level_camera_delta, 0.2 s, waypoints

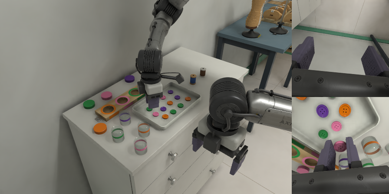R -3 541 675, 0 100 0, 25 0 -97, 24. L 152 476 375, 0 100 0, 72 0 -69, 94. Base. Camera 618, -3 61 79, 100 5 0

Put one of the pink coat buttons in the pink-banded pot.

R486500449500518501498 L500500500 B500500500
